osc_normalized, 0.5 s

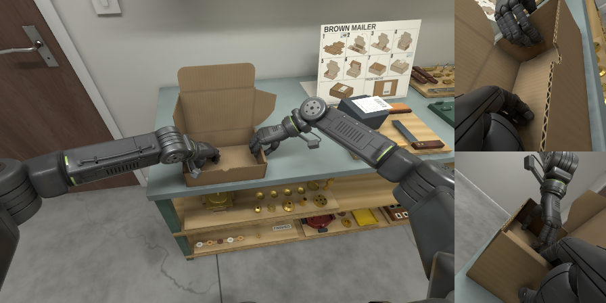R 537 -173 39, 0 23 -97, 7 97 23, 4, tips 13 34 102, 17 50 104, 4 52 103, -10 54 101, -23 56 91. L 532 -4 15, 5 2 -100, -63 78 -1, 54, tips 11 -5 104, 17 -71 105, 4 -72 105, -10 -73 102, -23 -75 92. Base. Head -8 49. Camera 128 -13 543, 65 -9 -75, -13 -99 0

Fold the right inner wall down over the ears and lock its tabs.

[0.000, 0.003, -0.027, -0.321, 0.005, -0.009, 1.00, -0.020, -0.171, 0.095, -0.001, 0.077, 0.028, 0.000, 0.026, 0.007, 0.000, 0.015, 0.002, -0.005, 0.018, -0.001, -0.002, 0.002, 0.001, 0.000, 0.000, 0.000, -0.28, 0.000, 0.000, 0.000, 0.000, 0.000, 0.000, 0.000, 0.000, 0.000, 0.000, 0.000, 0.000, 0.000, 0.000, 0.000, 0.000, 0.000, 0.000, 0.000, 0.000]
